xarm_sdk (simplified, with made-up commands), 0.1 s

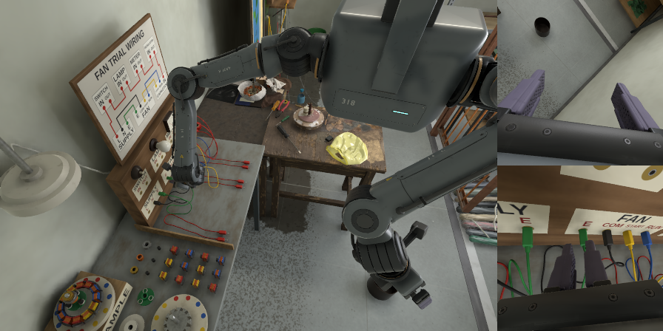R 241 -672 117, -17 -73 -66, -89 -18 42, 17. L 457 153 387, -22 48 -85, 67 71 22, 94. Camera 771 -65 1040, -59 -28 -76, -39 92 -4
right.set_servo_cartesian([240.6, -671.5, 116.8, 147.4, -38.2, -57.3])
right.set_gripper_position(154)
left.set_servo_cartesian([456.8, 152.6, 386.7, 165.4, -28.3, 143.4])
left.set_gripper_position(850)

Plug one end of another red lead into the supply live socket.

right.set_servo_cartesian([255.6, -642.1, 130.0, 151.2, -29.6, -53.9])
left.set_servo_cartesian([457.0, 152.4, 386.9, 165.4, -28.3, 143.5])
